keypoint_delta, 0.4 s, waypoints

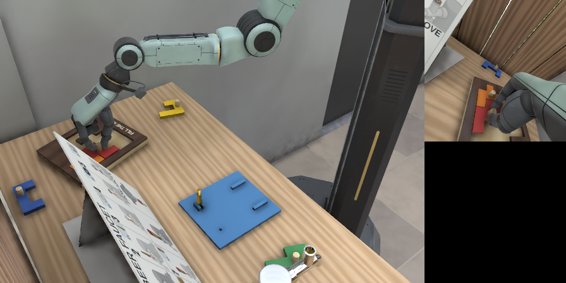R -305 743 864, 0 100 -1, -87 -1 -49, 2, tips 19 41 149, 21 70 150, 8 54 76, -14 51 68. Base. Camera 1554, 0 65 76, 100 -1 0

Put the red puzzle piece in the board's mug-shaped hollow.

R500502500504499502496499498t500496500i499503500m500500500r500500500
